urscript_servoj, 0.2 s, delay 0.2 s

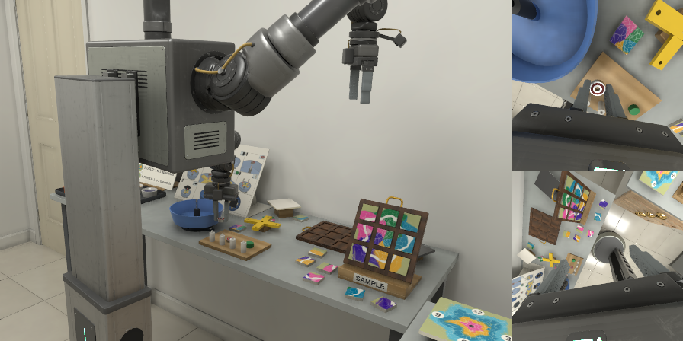R joints 153 43 -128 122 -77 42 -156, 402 -330 1338, 0 0 -100, -72 -70 0, 110. L joints 75 26 -113 106 -64 -21 18, 418 192 878, 0 0 -100, 51 -86 0, 26. Torso joints 885. Base. Camera -545 -888 1415, 70 67 -24, 69 -72 2
servoj([2.6767, 0.7539, -2.2300, 2.1316, -1.3414, 0.7279, -2.7172]) # right
rq_move(0) # right
servoj([1.3033, 0.4583, -1.9807, 1.8442, -1.1191, -0.3736, 0.3212]) # left
rq_move(194) # left
set_torso([0.885])
set_base([0.000, 0.000, 0.0000])

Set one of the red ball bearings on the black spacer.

servoj([2.6767, 0.7526, -2.2288, 2.1325, -1.3407, 0.7284, -2.7146]) # right
servoj([1.3696, 0.5661, -1.9647, 1.8725, -1.1340, -0.3078, 0.2417]) # left
rq_move(254) # left
set_base([0.000, 0.000, -0.0003])
